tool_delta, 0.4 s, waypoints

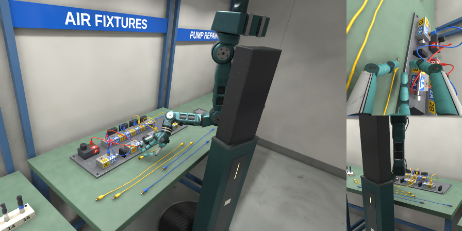R -84 683 994, -74 60 -29, -60 -40 69, 27, tips 0 -22 152, 19 11 152, -19 11 152. Base. Camera 730, 5 41 91, 99 -12 0

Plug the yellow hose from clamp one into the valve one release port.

R491502493517506486490t500503499i496498499m504498499 B500500500
